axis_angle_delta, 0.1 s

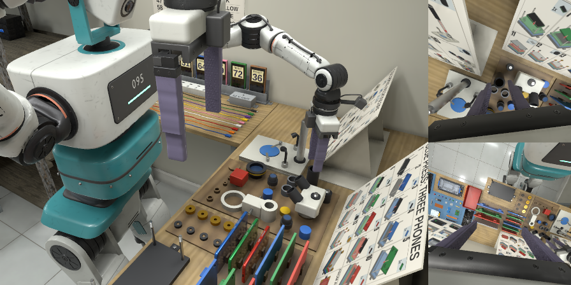R 383 -217 1256, 0 0 -100, 0 100 0, 128. L 558 223 918, 0 0 -100, 32 -95 0, 47. Base. Camera 551 -603 1503, -29 78 -55, 94 33 -2

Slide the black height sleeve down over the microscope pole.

left position: 0.1 0.0 0.0
base: 0.0 0.0 0.0
